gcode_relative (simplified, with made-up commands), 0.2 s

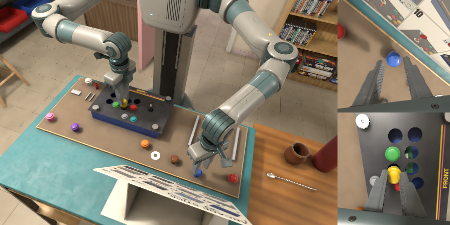R 569 -13 122, 0 -1 -100, -98 20 0, 23. L 727 365 79, 0 0 -100, 74 -67 0, 38. Base. Camera 1128 319 825, -62 -15 -77, -32 94 8

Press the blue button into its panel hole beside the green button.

T1 G91 G1 X-0.6 Y-0.2 Z0.0 A0.0 B0.0 C0.0 S0.0
